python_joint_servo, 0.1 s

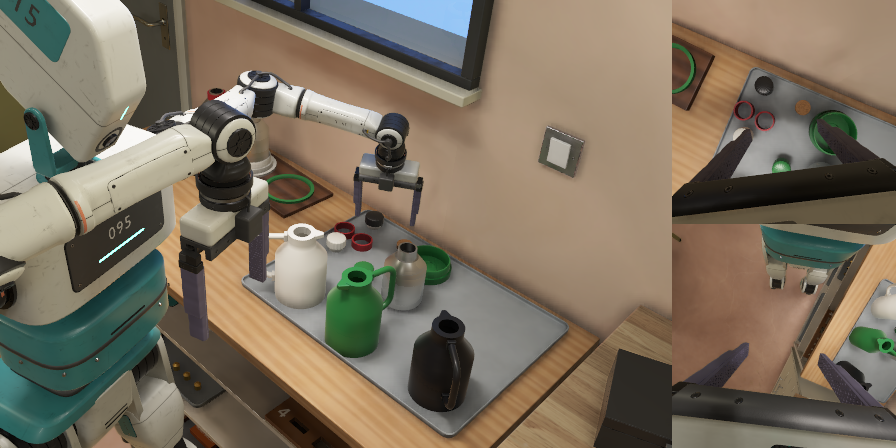R joints 136 17 -99 90 -47 96 -108, 371 -33 435, 0 0 -100, 0 100 0, 128. L joints 108 98 -116 83 -104 82 93, 298 696 123, -6 21 -98, 96 26 -1, 121. Torso joints 391. Base. Camera 826 -650 1107, -36 73 -58, 88 47 5
right.servo_j([2.366, 0.292, -1.721, 1.565, -0.815, 1.672, -1.888])
right.gripper.move(0.128)
left.servo_j([1.890, 1.702, -2.031, 1.445, -1.814, 1.437, 1.623])
left.gripper.move(0.121)
torso.move(0.391)
base.move(0.000, 0.000, 0.000)

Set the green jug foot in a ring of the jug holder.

right.servo_j([2.365, 0.292, -1.721, 1.564, -0.815, 1.672, -1.889])
left.servo_j([1.822, 1.503, -2.081, 1.258, -1.676, 1.339, 1.619])
